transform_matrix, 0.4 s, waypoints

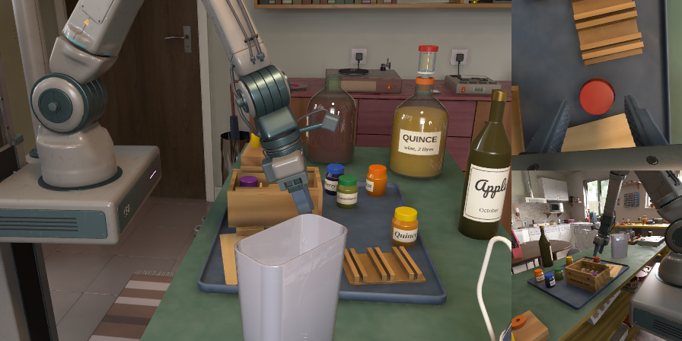R 520 -143 104, 34 1 -94, 0 -100 -1, 56. Camera 478 -916 466, -6 94 -35, 100 6 -1
matrix: 0.941 -0.001 0.339 0.520 -0.003 -1.000 0.005 -0.143 0.339 -0.006 -0.941 0.104; gripper: 0.056

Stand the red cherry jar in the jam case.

matrix: 0.938 0.007 0.346 0.521 0.009 -1.000 -0.003 -0.142 0.346 0.006 -0.938 0.073
